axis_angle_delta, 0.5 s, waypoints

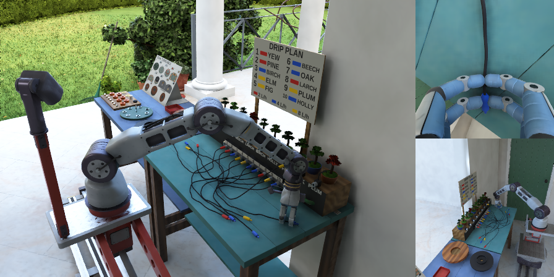R -134 -558 0, -13 16 -98, 55 -81 -21, 0, tips 18 -7 132, 18 7 131, -18 11 130, -18 -11 130. Base. Camera -831 299 915, 73 -50 -46, -56 -83 0

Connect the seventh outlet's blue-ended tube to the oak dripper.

position: 0.3 -0.4 2.0; rotation: 0.82 0.52 0.22 0.3; thumb: 0.0 1.6 -1.3; index: 0.0 -2.5 -1.9; middle: 0.0 -2.2 -1.6; ring: 0.0 2.2 -1.6
base: 0.0 0.0 0.0
